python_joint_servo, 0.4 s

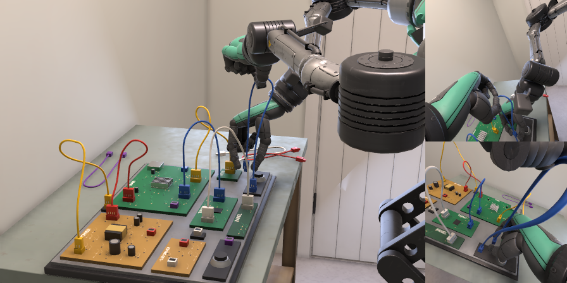R joints 100 35 -115 126 32 -61 119, 420 25 73, 1 35 -94, 100 1 2, 10, tips 15 27 124, 15 60 126, 6 44 74, -10 40 66, -21 39 60. L joints 83 69 -77 134 88 -28 13, 404 23 241, 7 -51 -86, -55 70 -46, 0, tips 17 -40 107, 19 -52 108, 7 -44 67, -10 -41 60, -21 -40 54. Torso joints 247. Base. Camera 185 1162 514, 24 -91 -32, -97 -26 0
right.servo_j([1.745, 0.609, -2.002, 2.205, 0.557, -1.056, 2.080])
right.gripper.move(0.010)
right.move_thumb(0.015, 0.027, 0.124)
right.move_index(0.015, 0.060, 0.126)
right.move_middle(0.006, 0.044, 0.074)
right.move_ring(-0.010, 0.040, 0.066)
right.move_little(-0.021, 0.039, 0.060)
left.servo_j([1.443, 1.206, -1.338, 2.332, 1.544, -0.481, 0.219])
left.gripper.move(0.000)
left.move_thumb(0.017, -0.040, 0.107)
left.move_index(0.019, -0.052, 0.108)
left.move_middle(0.007, -0.044, 0.067)
left.move_ring(-0.010, -0.041, 0.060)
left.move_little(-0.021, -0.040, 0.054)
torso.move(0.247)
base.move(0.000, 0.000, 0.000)

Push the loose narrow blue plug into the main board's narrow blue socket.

right.servo_j([1.755, 0.614, -1.996, 2.207, 0.573, -1.055, 2.069])
right.gripper.move(0.000)
right.move_thumb(0.015, 0.033, 0.124)
right.move_index(0.017, 0.051, 0.125)
right.move_ring(-0.010, 0.041, 0.066)
left.servo_j([1.440, 1.210, -1.337, 2.328, 1.557, -0.480, 0.203])
left.move_thumb(0.018, -0.044, 0.104)
left.move_index(0.020, -0.049, 0.106)
